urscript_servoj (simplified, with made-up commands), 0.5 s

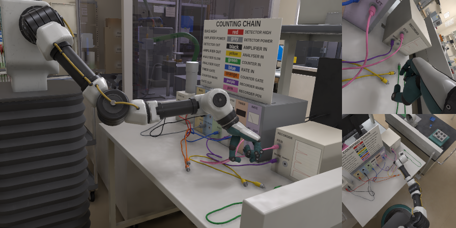R joints 28 34 65 9 -62 10, 522 -589 874, -11 -23 -97, 91 -42 -1, 16, tips 17 25 106, 17 68 108, 7 43 74, -10 40 66, -21 39 59. Torso joints 380. Base. Camera -116 -1188 1266, 49 83 -27, 86 -50 3
servoj([0.4891, 0.6002, 1.1404, 0.1654, -1.0862, 0.1761])
rq_move(213)
set_thumb([0.017, 0.025, 0.106])
set_index([0.017, 0.068, 0.108])
set_middle([0.007, 0.043, 0.074])
set_ring([-0.010, 0.040, 0.066])
set_little([-0.021, 0.039, 0.059])
set_torso([0.380])
set_base([0.000, 0.000, 0.0000])

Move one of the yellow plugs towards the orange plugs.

servoj([0.5158, 0.5244, 0.8945, 0.0876, -0.8607, 0.1786])
